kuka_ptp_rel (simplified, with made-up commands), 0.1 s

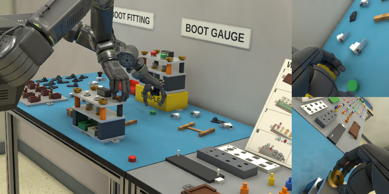R joints 131 -5 -138 98 123 -81 158, 452 -67 138, 0 -1 -100, 5 -100 1, 12, tips 0 29 101, 21 54 105, 4 53 104, -9 36 47, -18 35 43. L joints 96 16 -125 58 98 -31 25, 697 95 44, 0 0 -100, -94 35 0, 38, tips 13 -14 104, 20 -64 105, 5 -65 105, -8 -34 56, -18 -33 50. Torso joints 653. Base. Camera -308 -1333 549, 54 80 -27, 83 -55 4

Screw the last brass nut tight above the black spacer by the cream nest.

R: PTP_REL {A1 0.20, A2 0.12, A3 0.06, A4 0.44, A5 -0.01, A6 0.10, A7 0.23}
R: GRIP(0.4)
R: SET_thumb({thumb_x -3.1, thumb_y -6.1, thumb_z 1.0})
R: SET_index({index_x 0.9, index_y 4.1, index_z 1.0})
R: SET_middle({middle_x -0.1, middle_y 3.1, middle_z 1.0})
L: PTP_REL {A1 -0.62, A2 -0.12, A3 -0.14, A4 -0.24, A5 -0.46, A6 0.54, A7 0.29}
